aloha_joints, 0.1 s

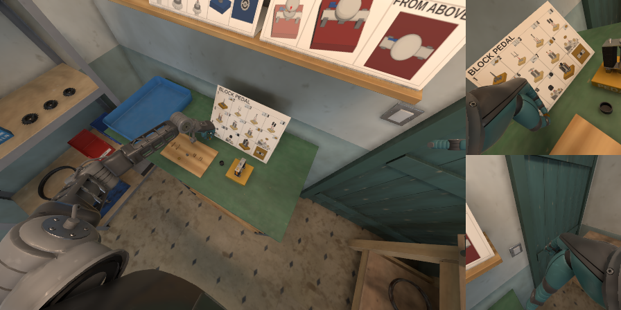R joints 113 61 -84 121 -115 98 -56, 539 -258 612, 49 29 -82, 50 -87 0, 96, tips 15 -12 123, 21 106 124, 4 106 125, -13 107 122. L joints 12 49 -21 89 57 -48 -12, 549 378 120, 0 1 -100, -92 38 0, 0, tips 15 -35 124, 16 -56 125, 6 -45 63, -10 -43 56. Torso joints 522. Base. Head 31 64. Camera 213 32 845, 38 22 -90, 51 -86 0
[0.207, 0.859, -0.374, 1.558, 0.993, -0.846, -0.216, 0.00, 0.015, -0.035, 0.124, 0.016, -0.056, 0.125, 0.006, -0.045, 0.063, -0.010, -0.043, 0.056, 1.977, 1.062, -1.460, 2.103, -2.013, 1.717, -0.969, 1.00, 0.015, -0.012, 0.123, 0.021, 0.106, 0.124, 0.004, 0.106, 0.125, -0.013, 0.107, 0.122, 0.522, 0.000, 0.000, 0.000, 0.533, 1.115]

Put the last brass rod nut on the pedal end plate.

[0.281, 0.846, -0.442, 1.592, 1.154, -0.930, -0.466, 0.00, 0.016, -0.046, 0.121, 0.018, -0.047, 0.122, 0.006, -0.045, 0.063, -0.010, -0.043, 0.056, 1.978, 1.062, -1.460, 2.103, -2.013, 1.717, -0.969, 1.00, 0.015, -0.012, 0.123, 0.021, 0.106, 0.124, 0.004, 0.106, 0.125, -0.013, 0.107, 0.122, 0.522, 0.000, 0.000, 0.000, 0.533, 1.115]
